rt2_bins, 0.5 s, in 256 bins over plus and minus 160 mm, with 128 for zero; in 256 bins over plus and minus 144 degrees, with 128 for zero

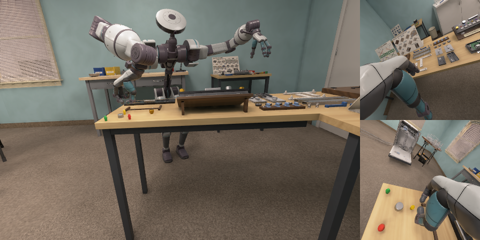R 769 -424 809, -4 -3 -100, -69 -72 5, 4, tips 24 41 134, 26 76 135, 9 54 93. L 520 572 1019, 0 0 -100, -100 0 0, 119, tips 22 14 152, 30 -130 154, 6 -130 154. Base. Camera 1595 -401 969, -91 27 -31, 30 95 -5

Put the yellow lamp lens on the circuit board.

0 130 124 123 128 128 128 234 128 125 128 127 132 128 128 128 128 128 128 128 128 128 128 0 128 128 128 128 128 128 128 128 128 128 128 128
